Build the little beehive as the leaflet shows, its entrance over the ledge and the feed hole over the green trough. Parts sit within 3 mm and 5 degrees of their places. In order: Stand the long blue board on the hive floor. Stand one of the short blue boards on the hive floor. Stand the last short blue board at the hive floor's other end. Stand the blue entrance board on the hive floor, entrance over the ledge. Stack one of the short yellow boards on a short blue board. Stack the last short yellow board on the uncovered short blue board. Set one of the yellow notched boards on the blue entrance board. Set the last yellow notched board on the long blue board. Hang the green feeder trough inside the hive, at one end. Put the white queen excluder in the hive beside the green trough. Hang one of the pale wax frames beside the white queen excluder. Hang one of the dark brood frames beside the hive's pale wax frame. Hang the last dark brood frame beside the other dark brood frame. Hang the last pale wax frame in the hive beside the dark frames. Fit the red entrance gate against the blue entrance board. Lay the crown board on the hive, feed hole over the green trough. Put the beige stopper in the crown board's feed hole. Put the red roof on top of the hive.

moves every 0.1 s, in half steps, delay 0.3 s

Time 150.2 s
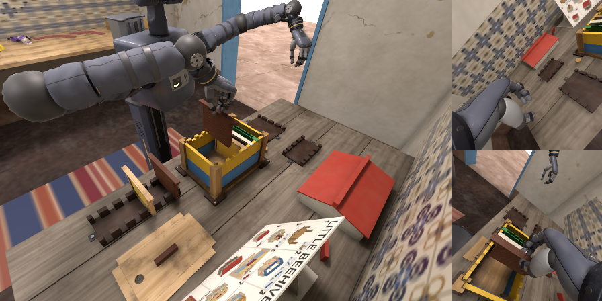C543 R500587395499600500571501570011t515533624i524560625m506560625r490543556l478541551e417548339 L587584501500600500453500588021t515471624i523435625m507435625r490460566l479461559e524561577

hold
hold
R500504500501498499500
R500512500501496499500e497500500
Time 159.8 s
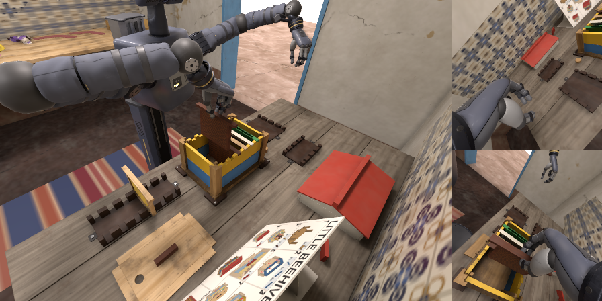C543 R496589390500600500571500570011t515534624i524560626m506561625r490542556l478542551e408547340 L586584501500600500453500588021t515471624i523435625m507435625r490460566l479461559e524561577

R500502500503502500500
R499506499504502499500
R499510499506502497500i499492498r500501500
R499514499504502499500
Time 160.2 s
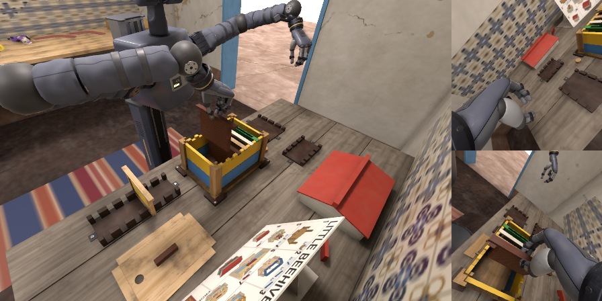C543 R496589390500600501572499570011t515534624i524560626m506561625r490542556l478542551e408548340 L587584501500600500453500588021t515471624i523435625m507435625r490460566l479461559e524561577

R500528500
R500544500
R500560500
R499570501
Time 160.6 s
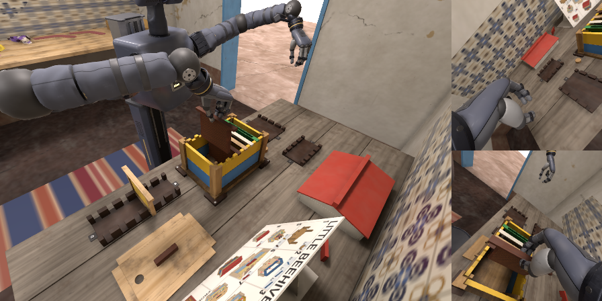C543 R496593390501600504572497569011t514534624i524560626m506561625r490543556l478542551e407550339 L586584501500600500453500588021t515471624i523435625m507435625r490460566l479461559e524561577

R499572499
R499570499e504526493
R500558500e504522493
R499542501e507506499
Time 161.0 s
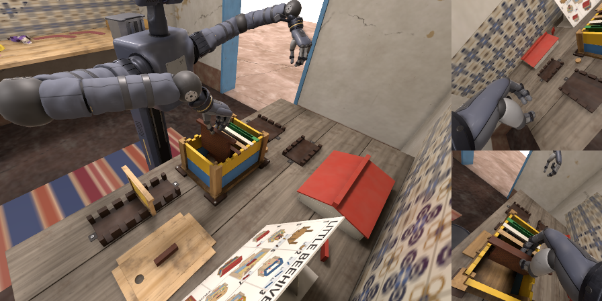C543 R496608390501600504572497569011t514534624i524560626m506561625r490543556l478542551e407554338 L586584501500600500453500588021t515471624i523435625m507435625r490460566l479461559e524561577

R499528501e503494500
R500520500e503494500
R500512500t503512497i498493497e503496500
R500508500e503498500
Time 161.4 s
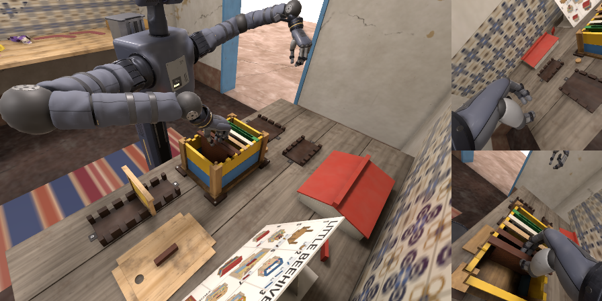C543 R495619390501600504572497569011t514534624i524560626m506561625r490543556l478542551e408556337 L587584501500600500453500588021t515471624i523435625m507435625r490460566l479461559e524561577

R500504500
hold
hold
Rt501506498i500496499m500498499
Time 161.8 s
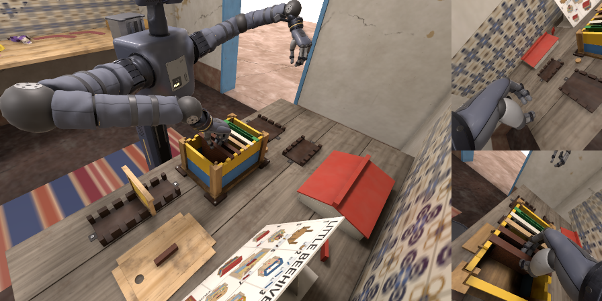C543 R496620390501600504572497569011t515533624i523560625m506560625r490543556l478542551e409556337 L586584501500600500453500588021t515471624i523435625m507435625r490460566l479461559e524561577

Rt500500499i500500501m500501500
R499502499t500499500i500502500m500502500
Rt500497500i499503499m500503500
Rt500496500i500504499m500504500
Ri500503500
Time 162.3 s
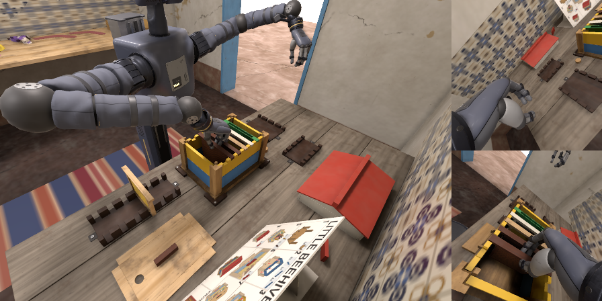C543 R496620390501600504572497569013t515532624i524561626m506561625r490543556l478542551e409556337 L586584501500600500453500588021t515471624i523435625m507435625r490460566l479461559e524561577

Rm500504500
Rm500504501
hold
R500500500m500504502
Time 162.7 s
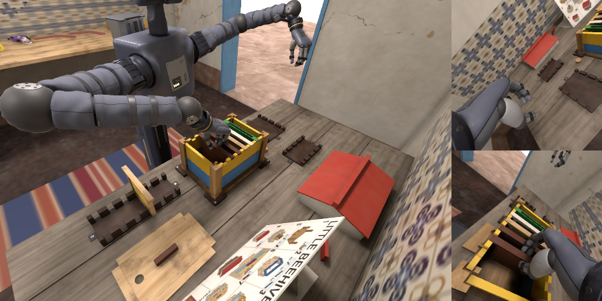C543 R495621389501600504572497569020t515528624i523565625m506563624r490543556l478542551e409556337 L586584501500600500453500588021t515471624i523435625m507435625r490460566l479461559e524561577

R499500499
hold
R500500500m500504501
hold
R500490500
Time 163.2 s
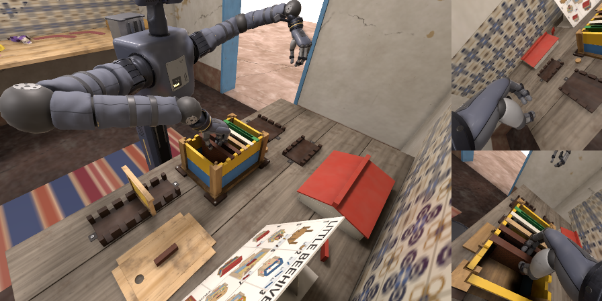C543 R495621389501600504572497569022t515528624i523565625m506565625r490543556l478542551e408556337 L586584501500600500453500588021t515471624i523435625m507435625r490460566l479461559e524561577

R500472500
R494464497t500497500i500503500m500502500r500500503l500498504
R483468489m500500499r500499504l500499503
R463480475r500498507l501498506
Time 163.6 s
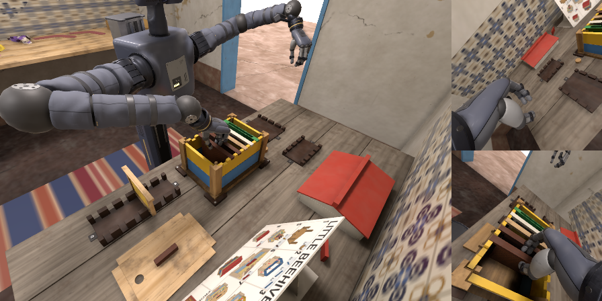C543 R495618389501600504572497569023t515528624i523565625m506568626r490543556l478542551e408556337 L587584501500600500453500588021t515471624i523435625m507435625r490460566l479461559e524561577

R439492459
R421498449r499501503l500500503
R414500445499498501500m500500501r500500502l500500502
R414500442497498503500l500500502
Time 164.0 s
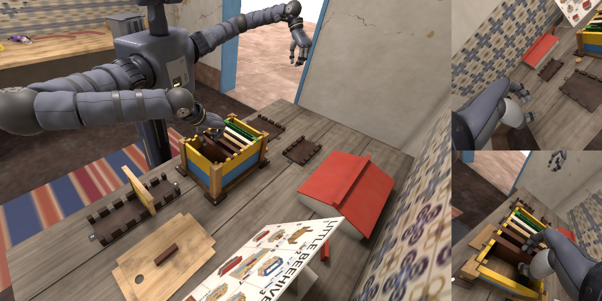C543 R487613384501600504573497569027t514525624i523568625m506568625r490541563l479539557e396563338 L587584501500600500453500588021t515471624i523435625m507435625r490460566l479461559e524561577

R414500442
R414500442497498503500r500499501e441592548
R414500442
R412500441497498503500
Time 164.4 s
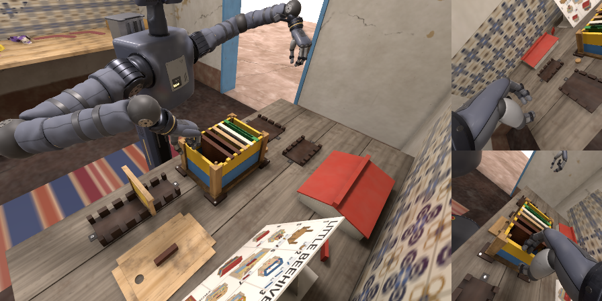C543 R468613371501600503572497569028t515525624i523568625m506568626r490541565l478539559e377588346 L586584501500600500453500588021t515471624i523435625m507435625r490460566l479461559e524561577

R412500441
R416506445497500503500e473540541
R425512451e469516537
R443522463497498503500e469502531
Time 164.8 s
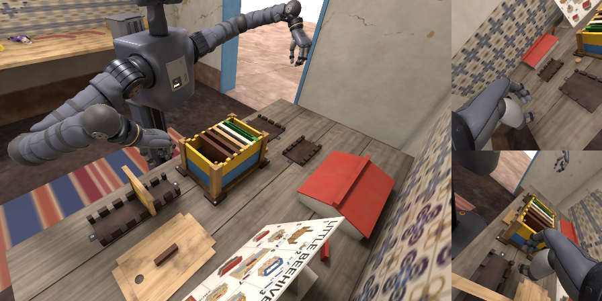C543 R449613359501600502571498570028t515525624i523568625m506568626r490540566l478539559e368604357 L586584501500600500453501588021t515471624i523435625m507435625r490460566l479461559e524561577

R469534477e476502524
R487532490
R497516497
hold
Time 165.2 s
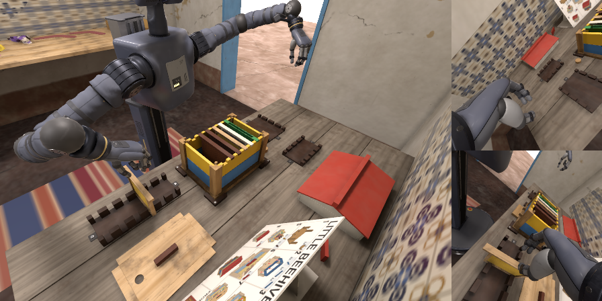C543 R436618351501600500571499570028t515525624i523568625m506568626r490540566l478539559e362607365 L586584501500600500453501588021t515471624i523435625m507435625r490460566l479461559e524561577

hold
hold
R500504500
R500512500
R500526500
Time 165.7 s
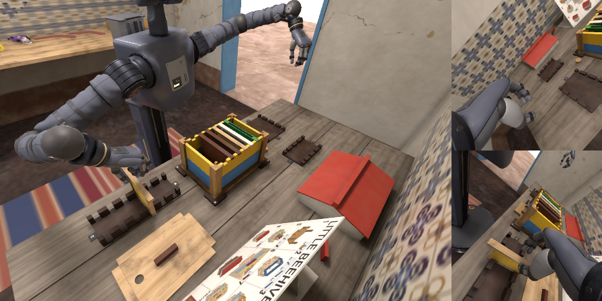C543 R436620350500600500571500571028t515525624i523568625m506568626r490540566l478539559e362607365 L586584501500600500453500588021t515471624i523435625m507435625r490460566l479461559e524561577

R500534500
R499528499
R500516500
hold
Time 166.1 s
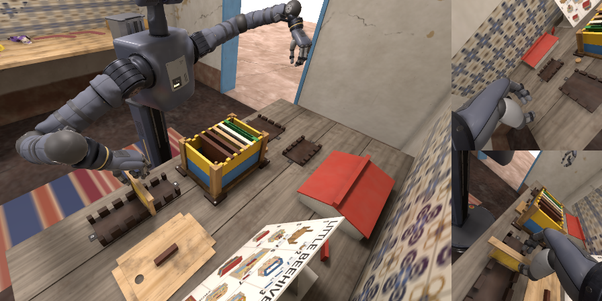C543 R436625350500600500571500571028t515525624i523568625m506568626r490540566l478539559e361609367 L586584501500600500453500588021t515471624i523435625m507435625r490460566l479461559e524561577

R500502500
Rt500504500i500496500m500495500
Ri500495500m500494500
Rt500504500i500495500m500494500
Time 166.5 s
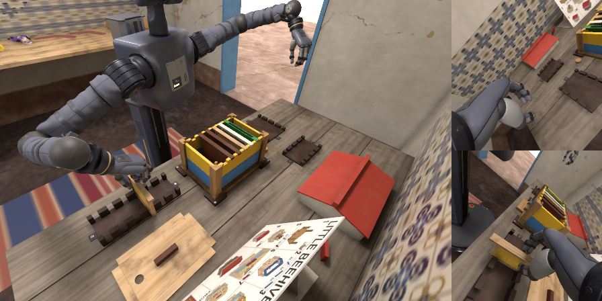C543 R436627350500600500571500571028t515525624i523568625m506568626r490540566l478539559e361610368 L586584501500600500453500588021t515471624i523435625m507435625r490460566l479461559e524561577

Rt500504500i500495500m500495500
Rt500504500i500495500
Rt500504500i500497500
Rt500501500m500498499
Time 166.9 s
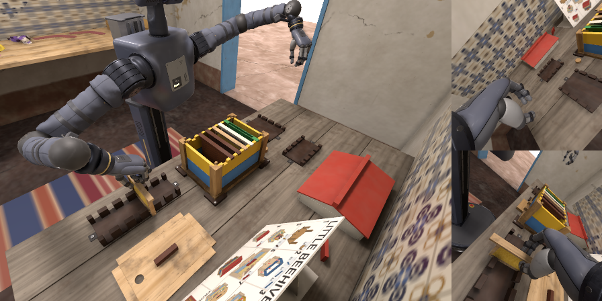C543 R436627350500600500571500571016t515530624i523562626m506561626r490540566l478539559e361610368 L586584501500600500453500588021t515471624i523435625m507435625r490460566l479461559e524561577

Rt501506498i500497499m500496498r500500499l501500499
Rt501511496i499495498m500494497r500500497l501500497
Rt501512496i499494498m500494497
R500498500t501512497i499494498m499493498r500500497l501500497
R500488500r500500497
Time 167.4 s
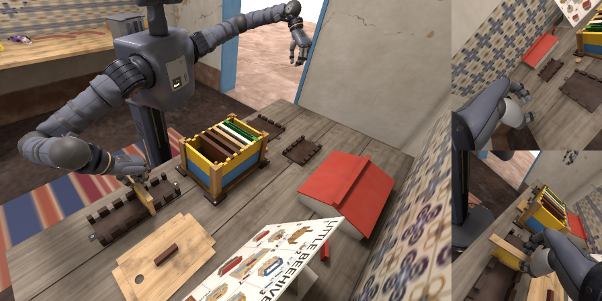C543 R436627350500600500571500571013t515532624i524560626m506560625r490540565l479539559e361610368 L586584501500600500453500588021t515471624i523435625m507435625r490460566l479461559e524561577

R500474500r500500497l500500498
R503444503i499494498r500500497l500500498
R510414507
R528406517m500494497r500501498l500501498
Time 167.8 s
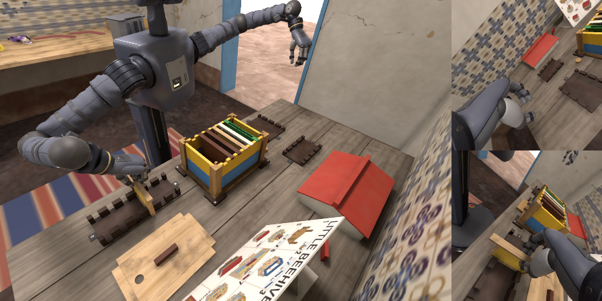C543 R436625350500600500571500571011t515532624i524559625m506559626r490540561l479539555e361609367 L586584501500600500453500588021t515471624i523435625m507435625r490460566l479461559e524561577

R547410530e530444445
R559414537t501511497r499501498l500501498e534434443
R565420542e544428445
R571430545r500501499l500501499
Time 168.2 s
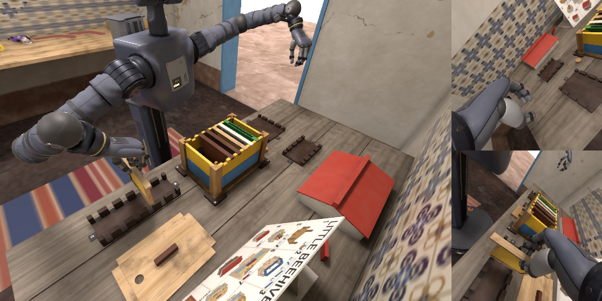C543 R440608353500600500571500571011t515532624i524559625m506559626r491540558l479540553e367600357 L586584501500600500453500588021t515471624i523435625m507435625r490460566l479461559e524561577

R576442548r500502499
R584462552
R589482555
R592494558
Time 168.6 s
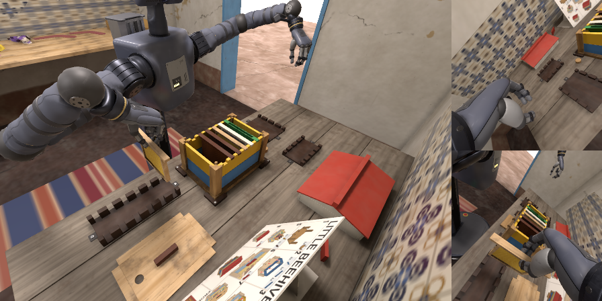C543 R455591362499600500571501571011t515532624i524559625m506559625r490541557l478541551e377583345 L586584501500600500453500588021t515471624i523435625m507435625r490460566l479461559e524561577

R592500558
R588502554e569432484
R576504545e569448490
R550510530e544470496
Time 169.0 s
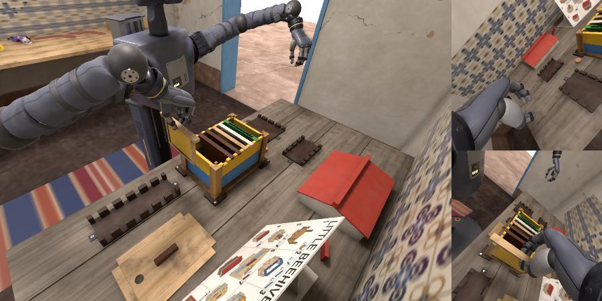C543 R475587375499600500571501571011t515532624i524559625m506559625r490542556l478541551e391565339 L586584501500600500453500588021t515471624i523435625m507435625r490460566l479461559e524561577

R523514514
R507510504
hold
hold
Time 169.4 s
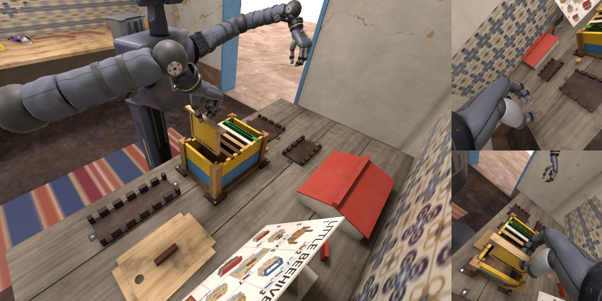C543 R489588384499600500571501571011t515532624i524559625m506559625r490542556l478541551e402557338 L587584502500600500453500588021t515471624i523435625m507435625r490460566l479461559e524561577

hold
R503504500499498499500
R503512500497496500500
R500520500
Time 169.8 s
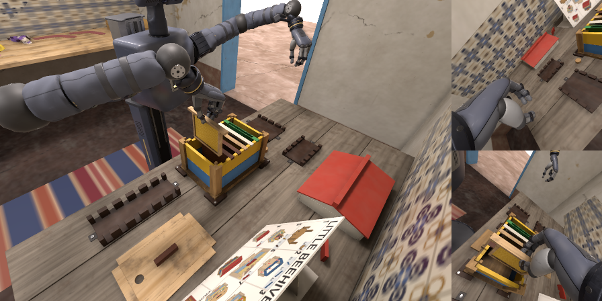C543 R490589384500600500571500571011t515532624i524559625m506559625r490542556l478541551e402557338 L586584501500600500453500588021t515471624i523435625m507435625r490460566l479461559e524561577

R500528500
R500548500
R500568500
R500578500
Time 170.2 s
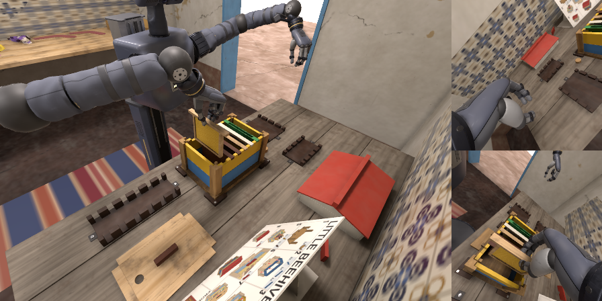C543 R490592384500600499570501572011t515532624i524559625m506559625r490542556l478541551e402557338 L586584501500600500453500588021t515471624i523435625m507435625r490460566l479461559e524561577

R500578500e496508499
R499568501e497498500
R500554500
R500538500
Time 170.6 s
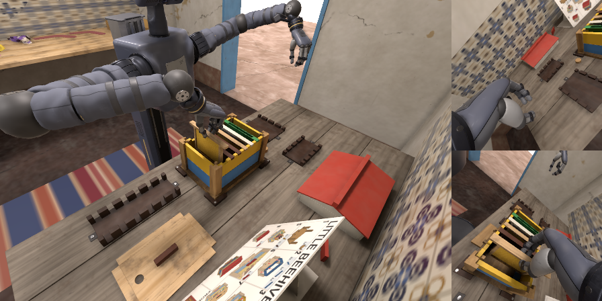C543 R490608384499600499570501572011t515532624i524559625m506559625r490542556l478541551e402561337 L586584501500600500453500588021t515471624i523435625m507435625r490460566l479461559e524561577

R499526499
R499516499e501494501
R500510500e501488501
hold
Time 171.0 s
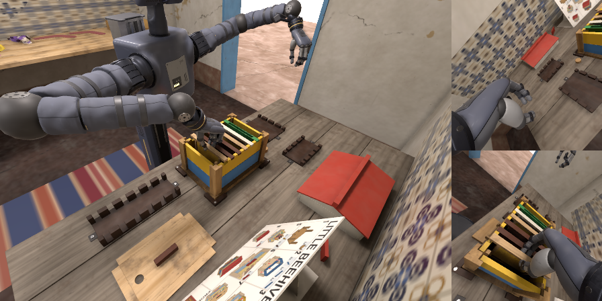C543 R490619384500600499570501572011t515532624i524559625m506559625r490542556l478541551e402561337 L586584501500600500453500588021t515471624i523435625m507435625r490460566l479461559e524561577

Rt500512496m500496498
hold
hold
Rt500513496m500495498
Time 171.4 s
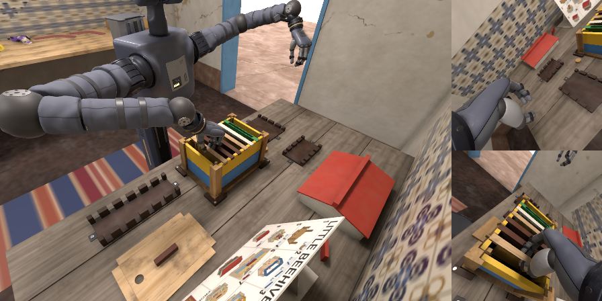C543 R490620384500600499570501572011t515532624i524559625m506558625r490542556l478541551e402560337 L586584501500600500453501588021t515471624i523435625m507435625r490460566l479461559e524561577

Lt500505501i500494502m499503498
Lt500517502i498481503m498515486
Lt500530501i495469501m499522467
R499502501 Lt500533498i495468497m501517461
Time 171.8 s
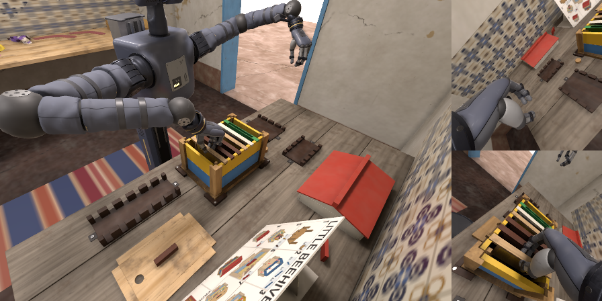C543 R490620384500600499570501572011t515532624i524559625m507558625r490542556l478541551e402560337 L586584501500600500453500588023t515472624i523433626m506436624r490460566l479461559e524561577

Lt500524497i494480496m501506470
hold
Lm500500495
Lm500499496
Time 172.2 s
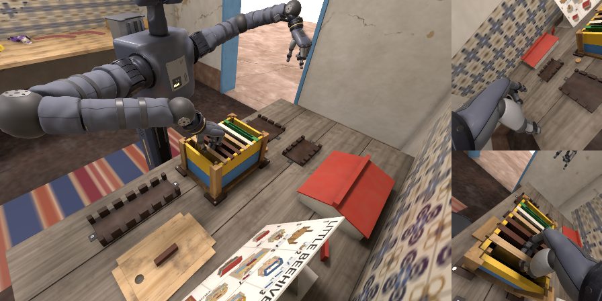C543 R490620384500600499570501572011t515532624i524559625m507558625r490542556l478541551e402560337 L586584501500600500453500588065t515508624i518397625m506458582r490460566l479461559e524561577

hold
hold
hold
hold
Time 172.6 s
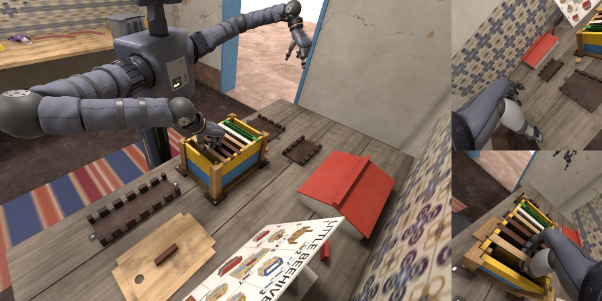C543 R490620384500600499570501572011t515532624i524559625m507558625r490542556l478541551e402560337 L586584501500600500453500588071t515512623i515395624m506457575r490460566l479461559e524561577

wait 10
Rt501513496m499496499
hold
hold
hold
hold
hold
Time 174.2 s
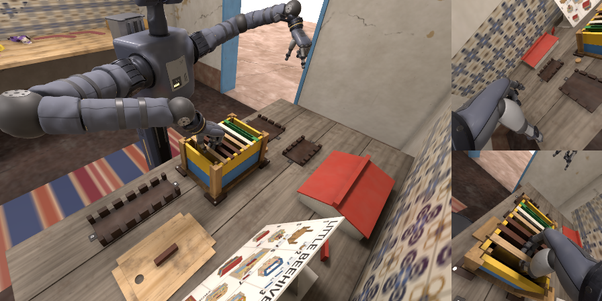C543 R490620384500600499570501572011t515532624i524559625m506558625r490542556l478541551e402560337 L586584501500600500453500588071t515512623i515395624m506457575r490460566l479461559e524561577

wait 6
R500502500499500501500t501508498i500497499m500498499 L508500500501498499500t500494502i499507502
R499502499t500501500i500499500m500499500 L517504500503496494500t500490503i499511503m500500499r500500499l500500499
Rt500499500i500501500m500501500 L540516500506492489500t500494501i500506501r499500500l500501500
R499502499t500497500i500503500m500503500 L561530501510488484500t500497501i500503501l500501500
R499502496t500496500i500504500m500504500 L568546500511486483500t500495501i500506501m500500498r500500498l500500499
Rm500504500 L568560500511486483500t500502500i500499500m500500501r501500500l500499500
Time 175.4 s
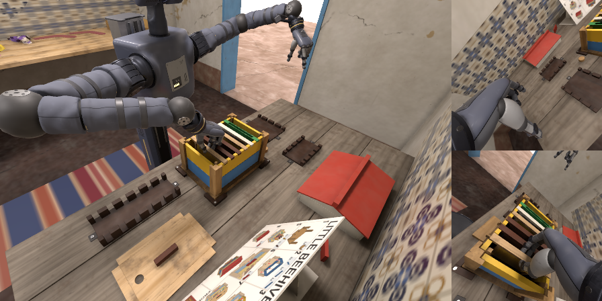C543 R490620384500600498570501572013t515531624i524560626m506559626r490542556l478541551e402560337 L591585502505600502450501586059t515504625i515404626m506457574r490460566l479461559e525560576

Rt500499500 L566568501511486483500t500497500i500503500m501500500r500500499l500499500
R500500500t500501500m500503501 L565570500511486483500t500493501i500507501m500500497r500499498l501499498e520500477
R500490500 L562570500511486483500t501489501i501511501r500500497
R501476499 L554566500511488486500t500492501m500500497r500500497l501500497
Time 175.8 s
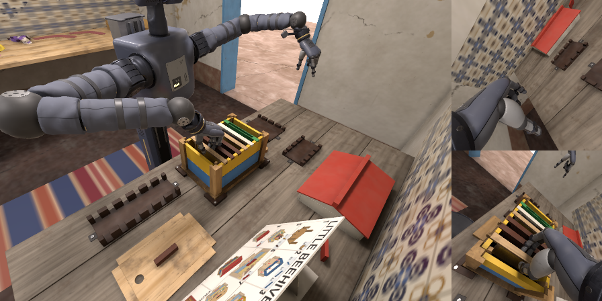C543 R490620383500600498570501572020t515527624i524564626m506562625r490542556l478541551e402560337 L606597502516598512441500581057t515503626i515405627m506457574r490460565l478461559e529561571

R503446494500502500500i500501500m500502500r500499502l500499501 L535548501507492490500m500500497r500500497l500500498
R503418486500506500500r500497503l500499504 L517526500t500510498i500490498m500500504r500500504l500501503
R506408466500514500500i500501500r500499506l500499503 L506510500t500505499i500494499m500500503r500500503l500501503
R511410446500520500500r500499504l501499505 Lt500509498i500489498m500500504r500500504
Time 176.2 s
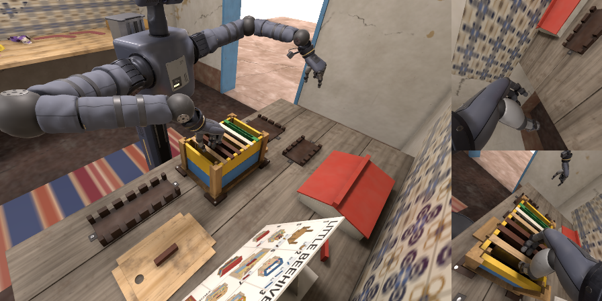C543 R490614383500600498570501571021t515529624i524564626m506565626r490542557l478541551e401559338 L618611502524595521434500575041t515492627i516416628m506456569r490460561l479460556e534562566

R515418431501524501500r500500503l501499504 Lm500500502l500500501
R517426424501526501500r500500502l501499504 Ll500500501
R518438417500530500500r500500502l500500502
R521454408500534500500r500500502
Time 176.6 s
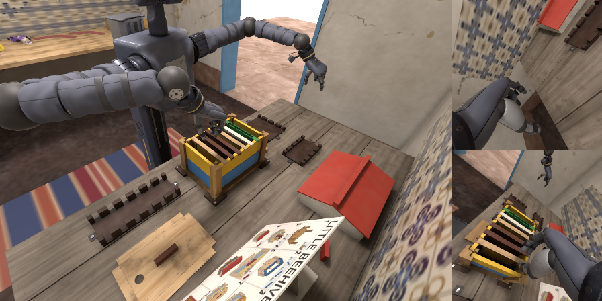C543 R492594372500600499579501561022t515529624i524565626m506566626r490540562l479539557e398556339 L619612502525595521434501575057t515502625i515404626m506457574r490460566l479461559e534562566

R521476402500536500500r500500502l500500501
R524492400499536499500r500500502e508502497
R524500402499536499500
R518502411500532500500
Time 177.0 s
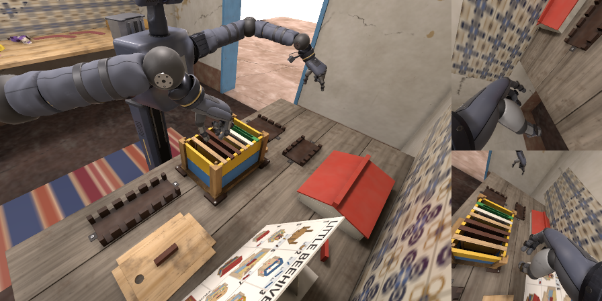C543 R497584352499600500592501539022t515529624i524565626m506566626r490540565l479539559e399553340 L619612502525595521434501575059t515503625i515403625m506457574r490460566l479461559e534562566

R513500439500522500500
R507500467499512499500 L499500501
R504500487497506500500
hold
